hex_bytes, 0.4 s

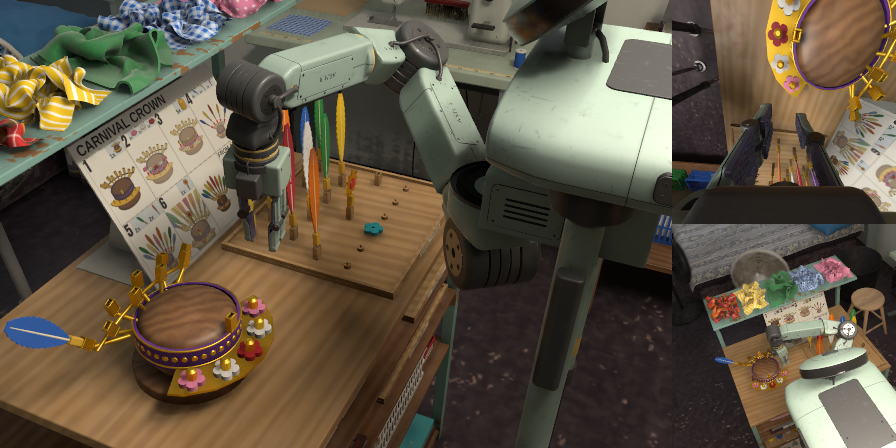R -106 654 958, 1 99 13, -96 -3 26, 30. Base. Camera 874, 0 56 83, 100 -1 0

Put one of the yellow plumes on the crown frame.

3746B879C87392C92DBFF800800800
